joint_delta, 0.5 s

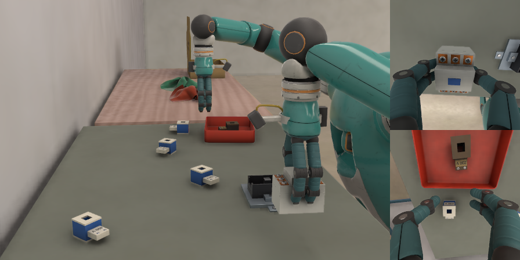R joints 132 86 -80 105 112 -96 -41, 492 -268 942, -1 4 -100, -1 100 4, 53, tips 0 -35 146, 12 34 146, -12 34 146. L joints 16 97 46 114 -73 116 -52, 366 431 949, -1 2 -100, 5 -100 -2, 47, tips 0 32 145, 12 -32 146, -12 -32 146. Torso joints 323. Base. Camera 543 1149 1237, -1 -97 -26, -100 2 -1

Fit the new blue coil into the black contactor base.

R480417478334450499444501t500500500i500501500m500501500 L498498498502498498500485t500469489i500526492m500526493 T502 B500500500
